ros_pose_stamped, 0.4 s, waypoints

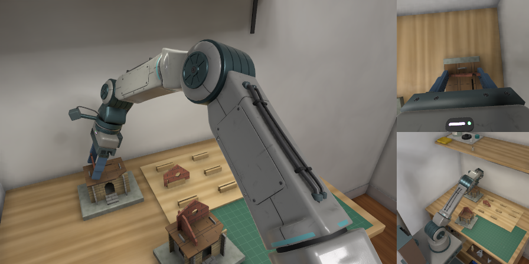R 699 198 114, -1 43 -90, 100 2 0, 69. Base. Camera 23 202 592, 77 -38 -51, -43 -90 1
pose: {position: {x: 0.6987, y: 0.1977, z: 0.1137}, orientation: {x: -0.683, y: -0.696, z: -0.155, w: 0.157}}
gripper: {position: 0.0693}
base: {forward: 0.0000, left: 0.0000, turn_left: 0.000}

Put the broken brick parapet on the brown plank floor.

pose: {position: {x: 0.6988, y: 0.1978, z: 0.1106}, orientation: {x: -0.684, y: -0.695, z: -0.156, w: 0.156}}
gripper: {position: 0.0560}
base: {forward: -0.0001, left: 0.0000, turn_left: -0.001}
